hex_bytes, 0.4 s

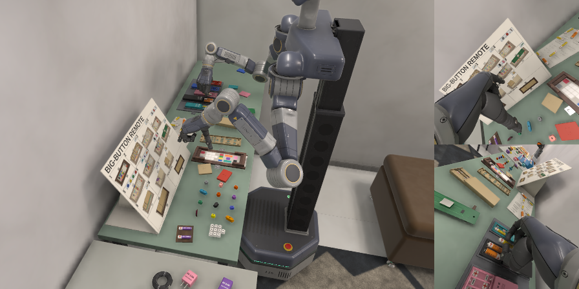R -27 855 1466, -1 100 -2, -22 -2 -97, 0, tips 17 35 106, 19 56 108, 7 45 64, -10 42 58, -22 41 52. L -60 712 876, -1 100 0, 96 1 -29, 72, tips 15 12 123, 15 -106 124, 6 -44 74, -10 -40 66, -22 -39 60. Base. Camera 915, 2 63 77, 100 -3 0

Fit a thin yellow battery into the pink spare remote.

84E4EA92381A80B7A0FFF8008008008008008008008008008008008008008008008008008008008008003FC800800800800800800800800800800800800800800800800800800
